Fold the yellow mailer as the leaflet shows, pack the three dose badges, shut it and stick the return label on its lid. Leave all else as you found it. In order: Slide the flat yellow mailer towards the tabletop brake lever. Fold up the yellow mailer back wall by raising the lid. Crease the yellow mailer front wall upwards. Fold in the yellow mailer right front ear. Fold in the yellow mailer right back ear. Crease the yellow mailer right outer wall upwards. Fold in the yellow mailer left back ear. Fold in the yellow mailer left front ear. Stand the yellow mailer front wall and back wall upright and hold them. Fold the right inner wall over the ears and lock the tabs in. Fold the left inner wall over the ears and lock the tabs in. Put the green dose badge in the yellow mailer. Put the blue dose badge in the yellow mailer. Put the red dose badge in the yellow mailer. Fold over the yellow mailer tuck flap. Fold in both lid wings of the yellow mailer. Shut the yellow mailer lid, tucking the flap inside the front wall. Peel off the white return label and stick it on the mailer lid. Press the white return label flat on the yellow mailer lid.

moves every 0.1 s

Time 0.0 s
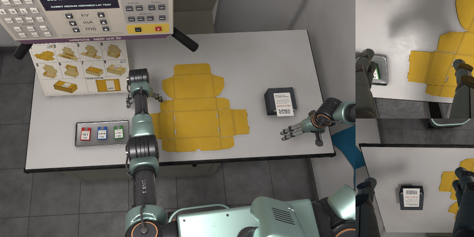C570 R621795342500600500401500488126t500425646i512574647m488574647e650671306 L463830388500600500599500512126t500575645i512426647m488426647e473749312

R500499498 L500498497
hold
R499499498500501501500
R497499499501502502500
R496499499501502503500
R496498498501503504500
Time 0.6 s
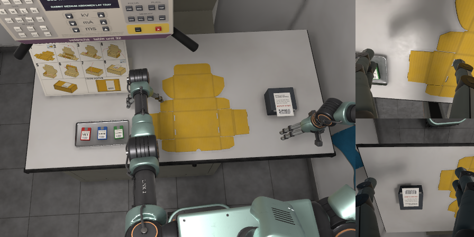C570 R620796342497600500401497490126t500425646i512574647m488574647e651672305 L464830388500600500599500512126t500575645i512426647m488426647e473749312

R495498499501505506500
R493498499501506507500
R492498500501507508500
R490498500501508509500 L499499498
R489497501502509511500
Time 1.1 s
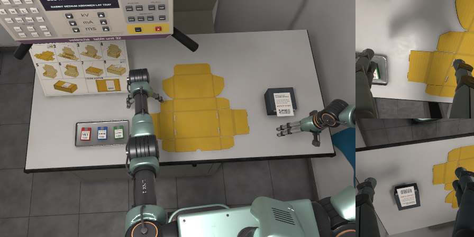C570 R616795343483599503401483502126t500425646i512574647m488574647e658676301 L464830388500600500599500512126t500575645i512426647m488426647e473749312

R489496502502509512500
R488495503502510513500
R486494504502511514500
R485492506503512515500
R485490507503513516500
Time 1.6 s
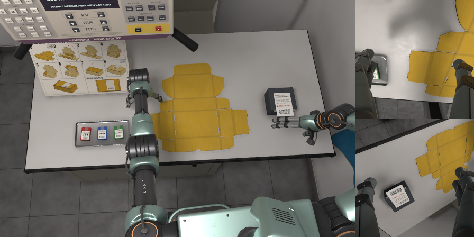C570 R609792346461591513411459520126t500425646i512574647m488574647e667685292 L463830388500600500599500512126t500575645i512426647m488426647e473748312

R485489508503513518500
R486487510503513518500 L500498497
R487485512503515519500
R489481518505517521500
R493476525506519522500
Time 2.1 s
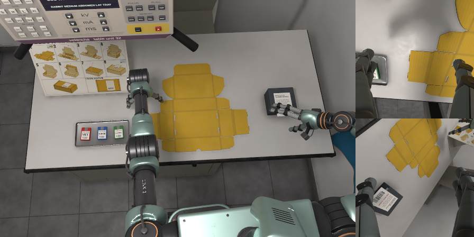C570 R601785355437571533440429537126t500425646i512574647m488574647e676701280 L464830388500600500599500512126t500575645i512426647m488426647e473749312

R500472532507521523500e507534480
R510469539508525524500e505537480
R521467544508528525500e502542479
R529469543507529525500e498544482
R537475540505530526500e495546485
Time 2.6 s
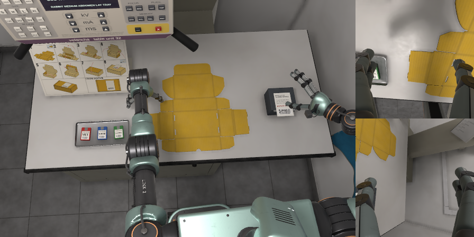C570 R609768379439534571498409542126t500425646i512574647m488574647e677722269 L464830388500600500599500512126t500575645i512426647m488426647e473748312

R542482536503531526500
R544491530500530526500
R542501524498528526500
R538511519495527527500
R531521514492524527500
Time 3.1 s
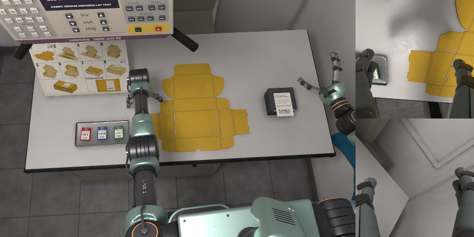C570 R633766396475514596562426527126t500425646i512574647m488574647e670747264 L464830388500600500599500512126t500575645i512426647m488426647e473749312

R521529510489521526500
R511535508487518527500
R498537506487514527500
R487540506485511527500
R478538508483508524500
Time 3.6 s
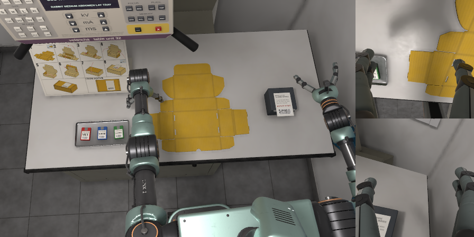C570 R637786402494531595595472515126t500425646i512574647m488574647e654767268 L464830388500600500599500512126t500575645i512426647m488426647e473749312

R473534511482505520500
R471525513482502514500
R471517513483499510500
R471511511484496507500
R470506508486494506500
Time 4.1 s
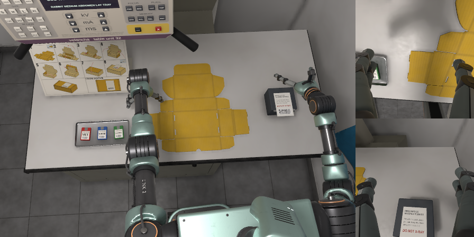C570 R621801409485557580599503516126t500425646i512574647m488574647e636776282 L463830388500600500599500512126t500575645i512426647m488426647e473749312

R466501507487493506500
R465498505488492505500
R463495503489490505500
R464493501490490505500
R467490500491490505500
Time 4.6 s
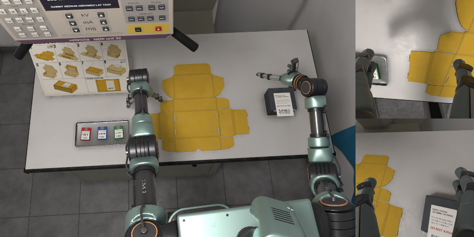C570 R601800411466571562594518530126t500425646i512574647m488574647e624774297 L463830388500600500599500512126t500575645i512426647m488426647e473749312

R468488498493490504500
R471489497494490503500
R474489497495491503500
R479489497496492503500
R482490496497493503500
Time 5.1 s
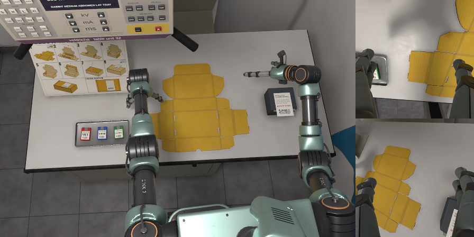C570 R586795410452574546585529543126t500425646i512574647m488574647e616771306 L463830388500600500599500512126t500575645i512426647m488426647e473749312

R486492496498495502500
R490494497498496501500
R494496498
hold
hold
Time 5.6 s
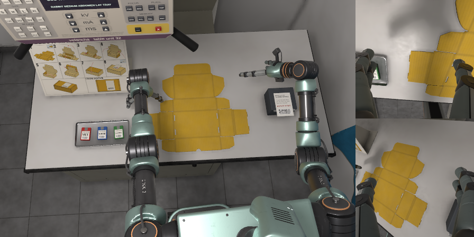C570 R581793410447575541582532548126t500425646i512574647m488574647e614769308 L463830388500600500599500512126t500575645i512426647m488426647e473749312

hold
hold
hold
R500498498
R500498497
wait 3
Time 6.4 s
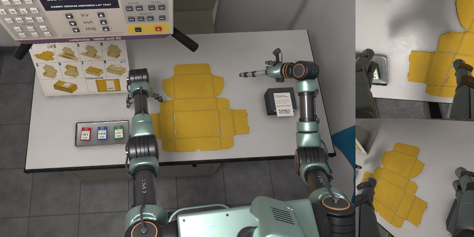C570 R581792409448575541582531548126t500425646i512574647m488574647e614770308 L463830388500600500599500512126t500575645i512426647m488426647e473749312

Rt500507500i500494500m500494500 L505492499503501498500t500493500i500507500m500507500
Rt500512500i500488500m500488500 L509485500507503496500t500488500i500512500m500512500
Rt500511500i500489500m500489500 L511484500508503496500t500489500i500511500m500511500
Rt500509499i500490499m500490499 L512482501508504496500t500491500i500511500m500511500
R500498499t500507500i500489500m500489500 L517477503510505494500t500493500i500511500m500511500
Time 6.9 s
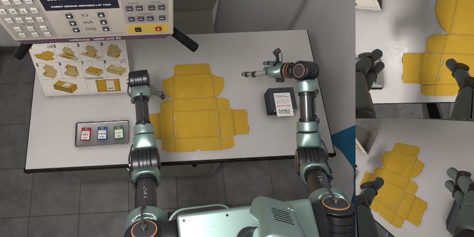C570 R581792409448575541582532548103t500439646i512559647m488559647e614770308 L469822390507599513600492506103t500561646i512441647m488441647e474761304

Rt500506500i500489500m500489500 L520473504513506492500t500494500i500511500m500511500
Rt500506500i500488500m500488500 L521471505514506492500t500494500i500511500m500511500
Rt500506500i500489500m500489500 L521471505514506492500t500494500i500511500m500511500
Rt500507500i500489500m500489500 L521470505514506491500t500493500i500511500m500511500
Rt500508500i500488500m500488500 L520471505514506491500t500492500i500511500m500511500
